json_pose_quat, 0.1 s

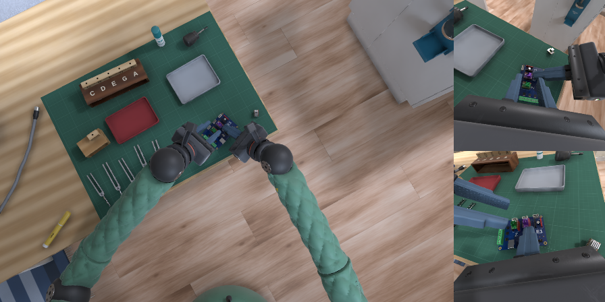R 846 366 18, 23 79 -57, 96 -28 0, 0. L 819 405 60, 71 -25 -66, -34 -94 0, 31. Camera 665 286 1091, 11 5 -99, 39 -92 -1
{"right": {"position": [0.846, 0.366, 0.018], "rotation": [0.281, -0.708, -0.532, -0.371], "gripper": 0.000}, "left": {"position": [0.819, 0.405, 0.060], "rotation": [0.070, 0.897, -0.156, 0.407], "gripper": 0.031}}

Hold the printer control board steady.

{"right": {"position": [0.846, 0.366, 0.010], "rotation": [0.280, -0.710, -0.532, -0.367]}, "left": {"position": [0.819, 0.405, 0.059], "rotation": [0.070, 0.898, -0.156, 0.406]}}
